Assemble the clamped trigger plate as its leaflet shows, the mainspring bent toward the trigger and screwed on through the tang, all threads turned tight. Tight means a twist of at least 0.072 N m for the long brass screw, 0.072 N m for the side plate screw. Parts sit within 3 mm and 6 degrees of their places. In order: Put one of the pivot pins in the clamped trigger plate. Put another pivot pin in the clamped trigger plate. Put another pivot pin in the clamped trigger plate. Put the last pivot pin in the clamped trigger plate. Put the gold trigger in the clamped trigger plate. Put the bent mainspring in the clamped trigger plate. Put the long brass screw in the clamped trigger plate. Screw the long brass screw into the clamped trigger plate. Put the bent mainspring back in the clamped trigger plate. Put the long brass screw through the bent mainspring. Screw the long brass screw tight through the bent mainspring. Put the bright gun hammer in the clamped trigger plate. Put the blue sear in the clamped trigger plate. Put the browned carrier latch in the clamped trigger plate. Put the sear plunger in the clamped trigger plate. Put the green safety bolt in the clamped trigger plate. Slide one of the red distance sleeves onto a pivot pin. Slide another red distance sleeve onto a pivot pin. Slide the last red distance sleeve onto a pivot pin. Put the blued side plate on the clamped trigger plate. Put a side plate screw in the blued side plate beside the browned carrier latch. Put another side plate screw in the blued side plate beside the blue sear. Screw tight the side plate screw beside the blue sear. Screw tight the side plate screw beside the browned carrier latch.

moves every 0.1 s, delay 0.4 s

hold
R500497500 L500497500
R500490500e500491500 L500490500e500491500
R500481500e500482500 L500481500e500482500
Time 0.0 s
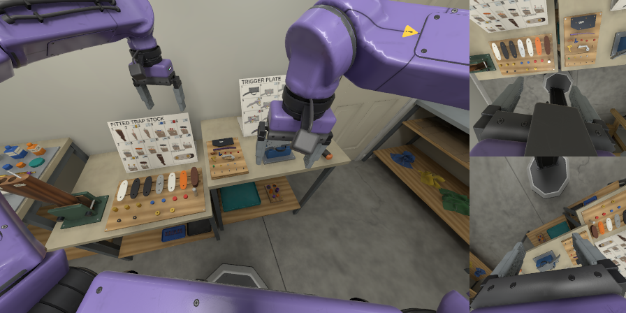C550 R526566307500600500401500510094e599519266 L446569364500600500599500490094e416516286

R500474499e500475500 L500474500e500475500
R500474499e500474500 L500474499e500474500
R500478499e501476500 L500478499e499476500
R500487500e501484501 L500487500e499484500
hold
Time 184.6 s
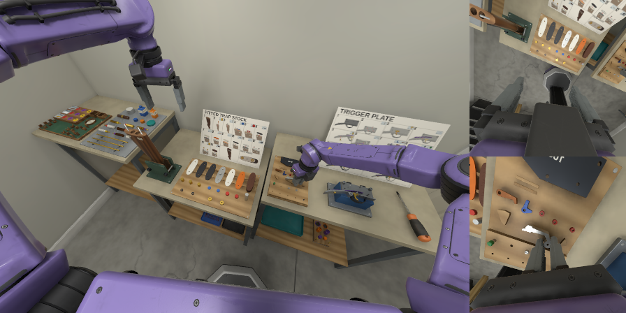C550 R573657348501600500597500525015e608557287 L446569364500600500599500490094e416516286

R557466479
R565472477
R569480476
R570485475500500500500
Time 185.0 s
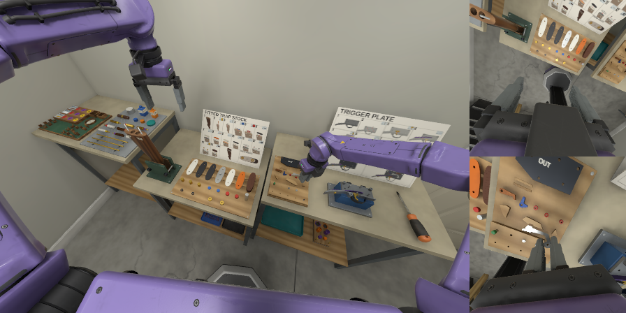C550 R584644344500600500597500525015e614551278 L446569364500600500599500490094e416516286

R570490475
R570494475
R565498477
R557502479
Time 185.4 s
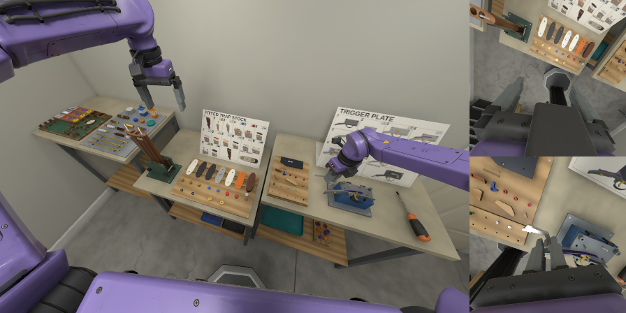C550 R604637337500600500597500525015e624550261 L446569364500600500599500490094e415516286

R544508484
R532512489
R518510494
R508505497
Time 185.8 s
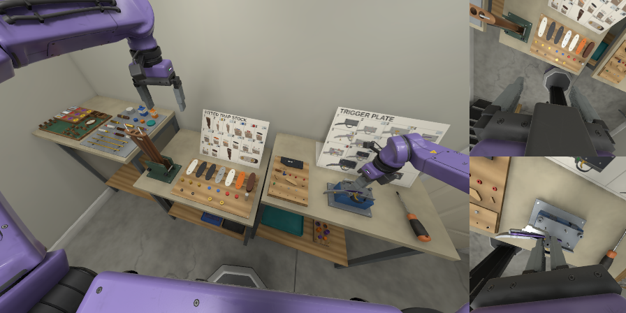C550 R628636328499600501597500525015e630556248 L446569364500600500599500490094e415516286

hold
hold
hold
R500501500500501500500
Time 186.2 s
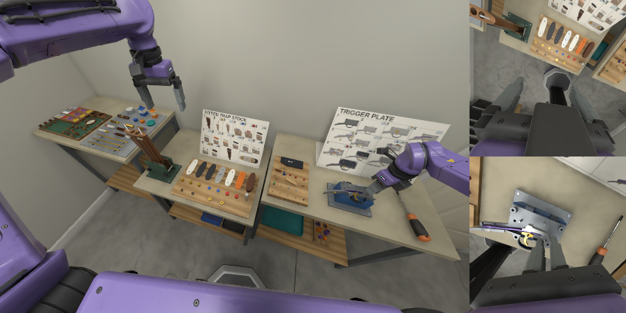C550 R635639325500600500597500525015e631558245 L446569364500600500599500490094e415516286

hold
R500503500500502500500
R500504500500501500500
R500505500
R500506500
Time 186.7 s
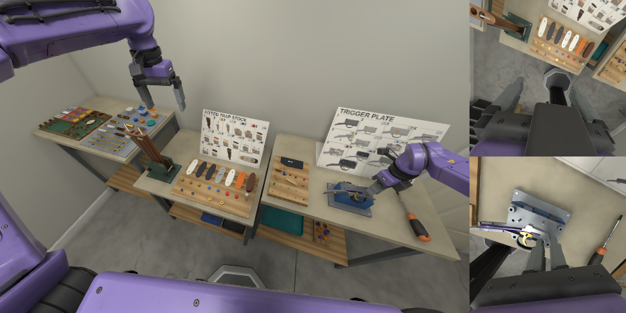C550 R635639325500600500597500524015e631558245 L446569364500600500599500490094e416516286

hold
hold
hold
hold
